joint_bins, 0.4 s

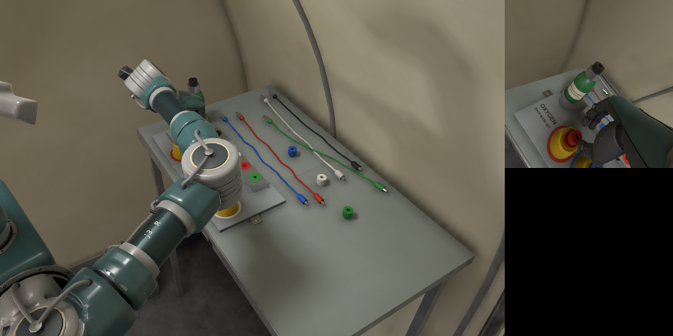R joints 97 -13 -89 70 -120 80 -105, 552 280 97, 1 1 -100, 98 18 1, 24, tips 15 27 124, 24 64 125, 6 67 125, -10 43 57, -22 42 51. Torso joints 626. Base. Camera 75 -530 794, 49 56 -67, 75 -66 0

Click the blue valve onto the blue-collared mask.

128 151 130 108 138 111 88 87 128 128 128 128 129 128 128 128 128 128 127 132 128 128 131 128 128 128 128
